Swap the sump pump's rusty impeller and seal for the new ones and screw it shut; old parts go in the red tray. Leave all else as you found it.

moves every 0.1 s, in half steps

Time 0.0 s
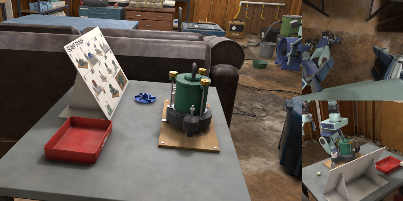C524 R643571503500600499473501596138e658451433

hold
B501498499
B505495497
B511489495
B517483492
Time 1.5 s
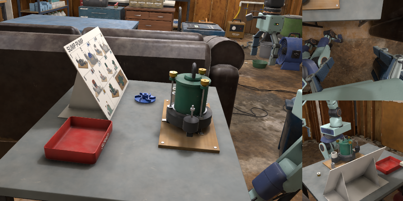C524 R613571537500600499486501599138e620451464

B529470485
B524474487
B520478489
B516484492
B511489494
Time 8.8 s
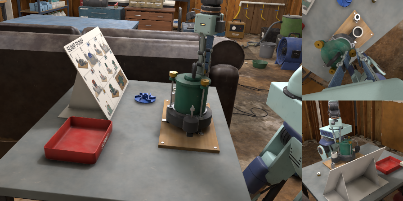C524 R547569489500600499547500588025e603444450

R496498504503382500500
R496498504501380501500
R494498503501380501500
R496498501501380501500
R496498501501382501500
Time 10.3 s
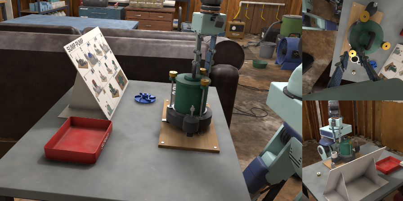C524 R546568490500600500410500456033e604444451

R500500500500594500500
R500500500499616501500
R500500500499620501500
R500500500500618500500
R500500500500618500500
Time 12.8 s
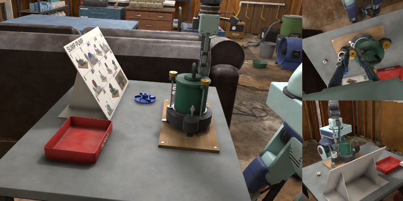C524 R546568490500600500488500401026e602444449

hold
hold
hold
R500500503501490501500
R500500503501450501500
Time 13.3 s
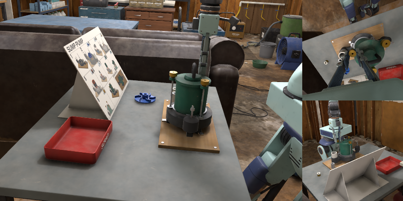C524 R546568490500600500488500401025e602444449

R500500503501406499500
R500500503501384499500
R500500503501378501500
R500500503501376501500
R500500503503378500500
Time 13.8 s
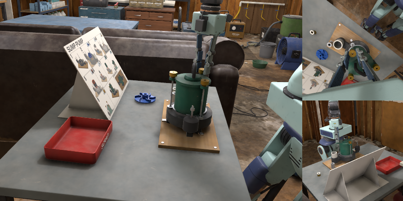C524 R547568489500600499577500436025e603444449

R498500504503382500500
R498500504503378500500
R498500504501376501500
R498500504501378501500
R498500504503382500500
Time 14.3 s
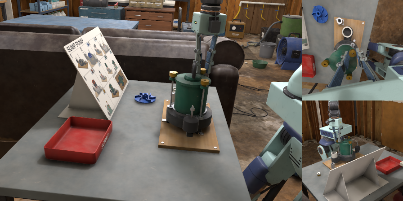C524 R547568489500600499592500540025e603444449

R498500504503378500500
R497500503503378500500
R497500503501378499500
R497500503501378499500
R497500503503380500500
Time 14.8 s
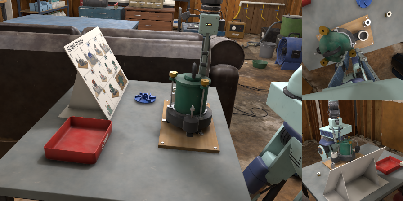C524 R547568490501600499506500600025e603444450

R497500503501378501500e507500507
R497500503501380501500
R496500501501380501500
R496500501503378500500
R497500500503380500500
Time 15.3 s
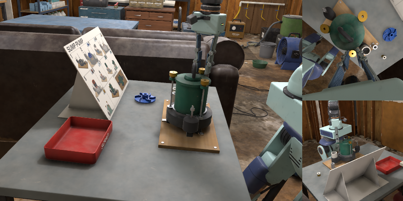C524 R547568490501600500413501549025e604444451

R497500500501378501500
R499500501500380500500
R499500501500390500510
R499500501500430500508
R500500500500474500500
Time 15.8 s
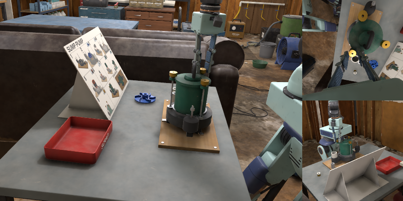C524 R546568490500600500410500456034e604444451

hold
hold
hold
R500500500500550500500
R500500500500598500500
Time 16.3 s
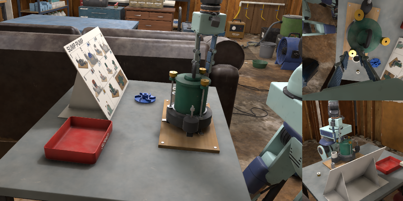C524 R547568490500600500402500478034e604444451

R499500499499618501500
R500500500499618501500
R500500500500620500500
R500500500500616500500
R500500500500616500500
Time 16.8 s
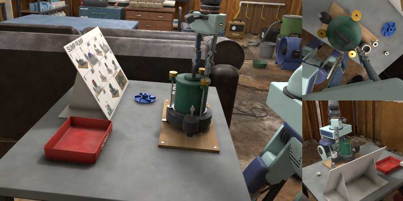C524 R546568490500600500436500577034e604444450

R500500500500620500500
R500500500500620500500
R500500500499620501500
R500500500499620501500
R500500500500620500500
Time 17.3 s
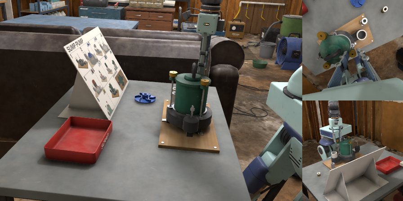C524 R546568490500600500541500591034e603444450

R500500500500620500500
R500500500499618501500
R500500500499618501500
R500500500500618500500
R500500500500618500500
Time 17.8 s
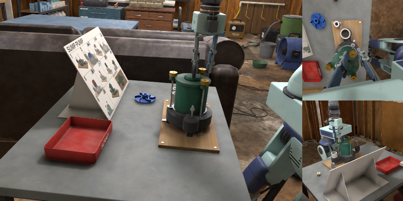C524 R546568490500600500600500504034e603444449

R500500500500616500500
R500500500500618500500
R500500500501618501500
R500500500500620503500
R500500500499618501500
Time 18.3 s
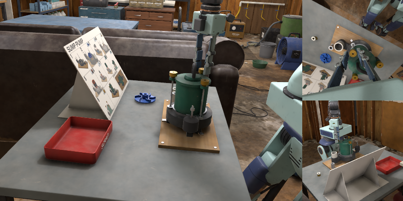C524 R547568490500600500548500412034e603444449

R500500500499620501500
R500500500500610500481
R500500500500570500500
R500500500
R500500503500504500500
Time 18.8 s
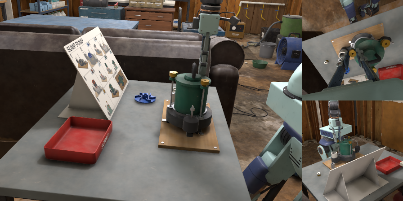C524 R547568490500600500486500401026e602444449

hold
hold
R500500503500492500500
R500500503500450500500
R500500503500406500500
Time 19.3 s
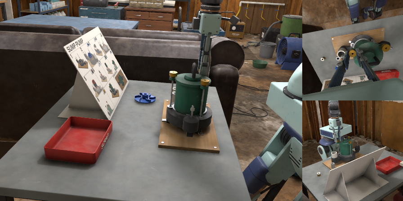C524 R547568490500600500511500401025e602444449

R500500503500384500500
R500500503501382499500
R500500503503380500500
R500500503501378501500
R498500504500378500500
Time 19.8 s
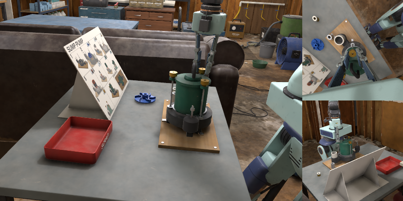C524 R547568489500600500593500463025e603444449

R498500504501378499500
R498500504501378499500
R498500504503378500500
R498500504503380500500
R498500504501378499500e505500509
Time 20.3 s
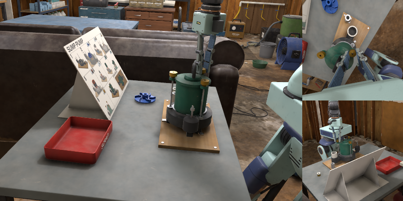C524 R547568489500600500574500568025e603444449

R497500503501378499500
R497500503500380500500
R497500503500378500500
R497500503503378500500
R497500503501378501500
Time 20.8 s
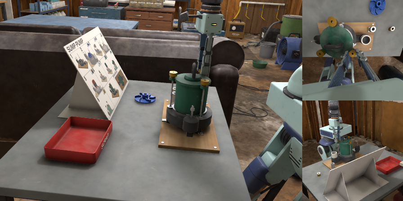C524 R547568490500600500472500596025e604444450

R497500503501378501500
R497500503503380500500
R497500503503380500500
R497500503503378500500
R499500501501380501500
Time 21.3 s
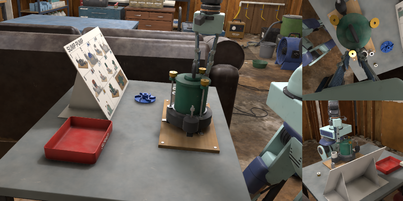C524 R547568490500600500402500518025e604444451

R499500501500380500500
R499500501501388499510
R499500501501430501509
R500500500501476501500
R500500500500496500500
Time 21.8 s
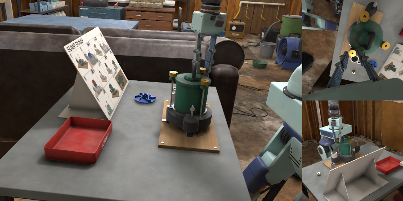C524 R547568490500600500411500455034e604444451

R500500500500508500500
R500500500500550500500
R501500499500594500500
R500500500499614501500
R500500500499618501500
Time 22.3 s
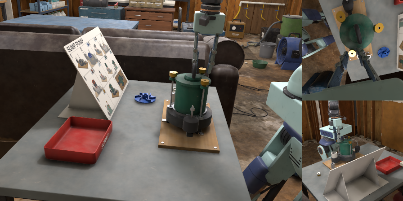C524 R546568490500600500402500521034e604444450

R500500500500620500500
R499500499500620500500
R500500500499620501500
R500500500499620501500
R500500500500618500500
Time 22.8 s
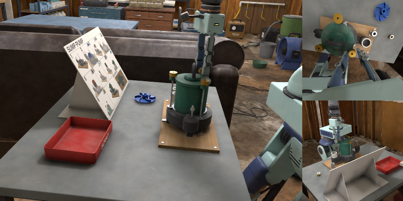C524 R546568490500600500476500597034e604444450

R500500500500618500500
R500500500499620501500
R500500500499618501500
R500500500499618501500
R500500500500618500500
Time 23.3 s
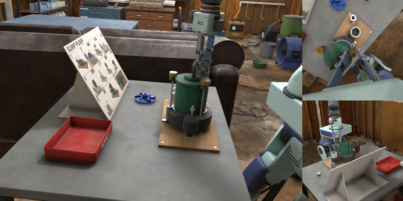C524 R546568490500600500576500564034e603444449

R500500500500618500500
R500500500499616501500
R500500500499620501500
R500500500500616500500
R500500500500618500500
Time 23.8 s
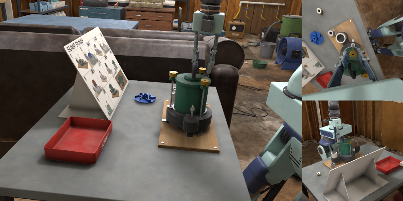C524 R546568490500600500592500462034e603444449

R500500500500618500500
R500500500499620501500
R500500500500618503500
R500500500501618501500
R500500500500610500480
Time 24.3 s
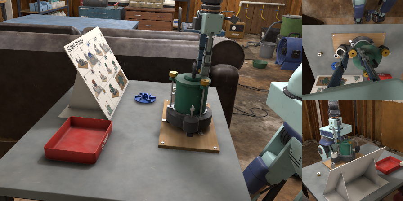C524 R547568490500600500506500400034e603444448

R500500500500568500500
R500500500500524500500
R500500503500504500500
hold
hold
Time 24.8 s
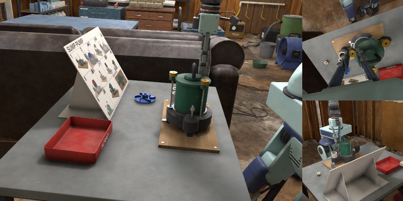C524 R547568490500600500486500401025e603444448

hold
hold
R500500503500450500500
R500500503500400500500
R500500503500382500500
R500500503501382499500
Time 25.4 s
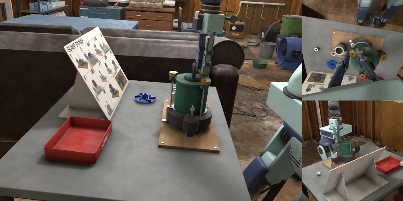C524 R547568489500600500542500409025e603444449

R500498503501380499500
R500498503501380499500
R498498504500378500500
R498498504500378500500
R498498504503378500500
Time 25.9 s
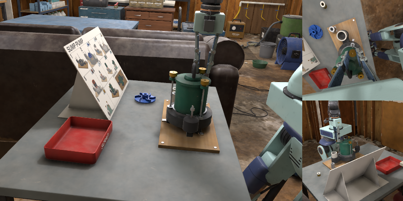C524 R547568489500600499600500497025e603444449

R498498504503380500500
R498498504503380500500
R498498504501380499500e505500509
R497498503501378499500
R497498503503378500500
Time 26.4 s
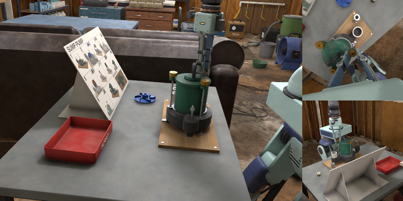C524 R547568489501600499548500588025e604444450

R497498503501378501500
R497498503501378501500
R497498503503380500500
R497498503503378500500
R497498503501380501500
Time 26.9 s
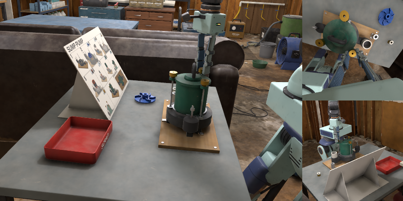C524 R547568490500600500443501582025e604444450

R497498503501378501500
R497498500503380500500
R497498500503382500500
R499498501501382501500
R499498501500388500510
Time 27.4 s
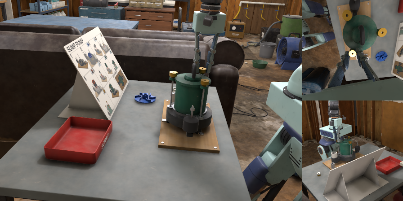C524 R547568490500600500401500485025e604444450

R499498501500430500508
R499500501500476500500
hold
R501500499500508500500
R501500499500550500500
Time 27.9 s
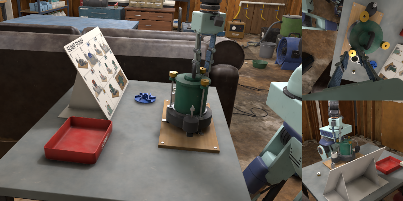C524 R546568490500600500410500456033e604444451

R500500500499594501500
R500500500499616501500
R500500500500618500500
R500500500500618500500
R500500500500618500500
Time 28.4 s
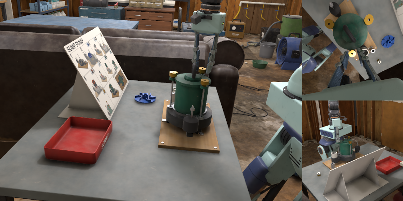C524 R546567490500600500415500553033e604444450

R500500500500618500500
R500500500500620500500
R500500500500618500500
R500500500499618501500
R500500500499616501500
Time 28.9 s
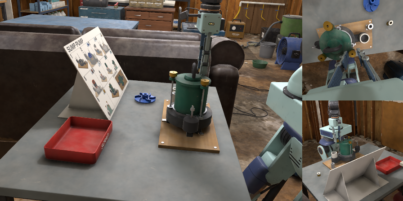C524 R546567490500600500509500600033e604444450

R500500500500618500500
R500500500500620500500
R500500500499618501500
R500500500499620501500
R500500500500618500500
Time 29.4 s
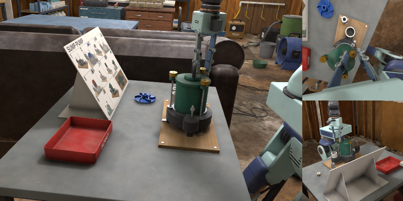C524 R547567490500600500593500536033e603444449

R499500499500618500500
R500500500500616500500
R500500500500616500500
R500500500500618500500
R500500500500618503500
